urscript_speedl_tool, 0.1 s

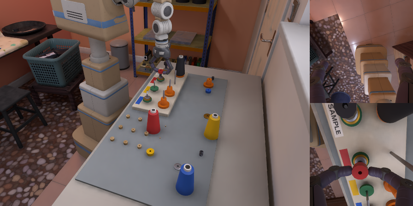R 31 543 972, 0 100 0, 84 0 -54, 25, tips 0 -23 130, 0 18 130. L -222 423 1782, 0 100 0, 82 0 -57, 126, tips 0 75 146, 0 -74 147. Base. Camera 1480, 0 60 80, 100 0 0

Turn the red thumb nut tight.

speedl(in_tool([0.005, 0.001, 0.001, -0.01, -0.01, -2.02]), a=5) # right
rq_move(180) # right
set_thumb([0.000, 0.000, 0.000]) # right
set_index([0.000, 0.020, 0.000]) # right
speedl(in_tool([0.000, 0.000, 0.000, 0.00, 0.00, 0.00]), a=5) # left
rq_move(0) # left
set_thumb([0.000, 0.000, 0.000]) # left
set_index([0.000, 0.000, 0.000]) # left
set_base([0.000, 0.000, 0.00])
